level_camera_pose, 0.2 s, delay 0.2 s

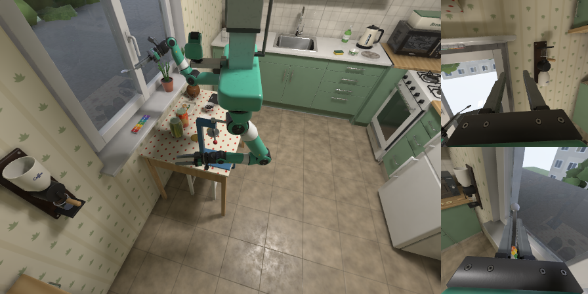R -488 544 1117, -80 35 -49, -53 -1 85, 8. L -243 888 691, -99 10 -1, 1 0 -100, 38. Base. Camera 1174, 0 75 67, 100 0 0
R378636529420535451447499585008 L439722423401510499501500400038 B500500500

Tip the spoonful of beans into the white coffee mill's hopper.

R382644536418537457453500588000
